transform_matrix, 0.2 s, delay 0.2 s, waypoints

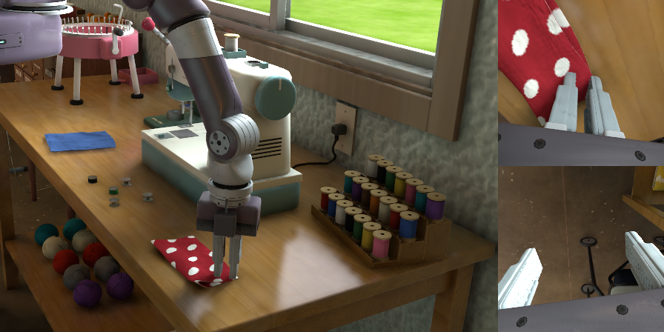R 404 -101 1009, 0 0 -100, 0 100 0, 94. L 496 290 765, -1 -1 -100, 75 66 -1, 14. Camera 1231 -336 1299, -70 63 -35, 66 75 4
right matrix: -1.000 0.000 -0.001 0.404 0.000 1.000 -0.001 -0.101 0.001 -0.001 -1.000 1.009; gripper: 0.094
left matrix: -0.656 0.755 -0.009 0.496 0.755 0.656 -0.013 0.290 -0.004 -0.015 -1.000 0.765; gripper: 0.014

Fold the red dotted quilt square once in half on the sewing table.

right matrix: -1.000 0.000 -0.001 0.405 0.000 1.000 -0.001 -0.100 0.001 -0.001 -1.000 1.009
left matrix: -0.655 0.756 -0.009 0.495 0.756 0.655 -0.013 0.290 -0.004 -0.015 -1.000 0.761; gripper: 0.015
